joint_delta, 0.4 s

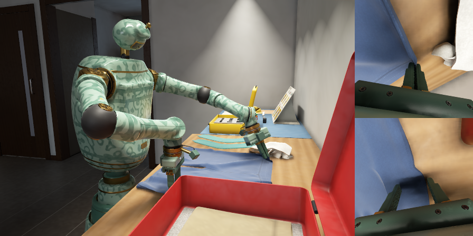R joints 76 55 -96 124 -140 89 45, 370 -209 24, -1 6 -100, 2 -100 -6, 61. L joints 80 29 -89 67 80 -63 8, 673 202 32, 43 -7 -90, 75 58 31, 3. Torso joints 290. Base. Camera 685 -1079 432, -32 93 -17, 95 32 -3

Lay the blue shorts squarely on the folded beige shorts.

R486495497490491487504500 L500500500499500500500498 B500500500
